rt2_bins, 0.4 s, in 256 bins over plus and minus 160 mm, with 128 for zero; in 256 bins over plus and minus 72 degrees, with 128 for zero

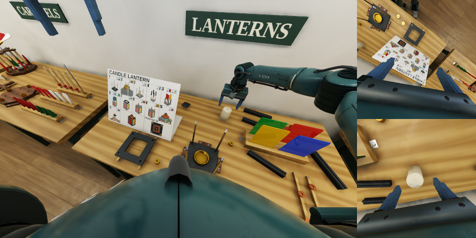R 612 -283 111, 7 -2 -100, 34 94 1, 84. L 462 250 492, 0 0 -100, 0 100 0, 110. Base. Head 0 49. Camera 108 0 564, 66 0 -75, 0 -100 0

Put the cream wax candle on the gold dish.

0 127 125 100 128 128 128 92 128 128 128 128 128 128 0 128 128 128 128 128
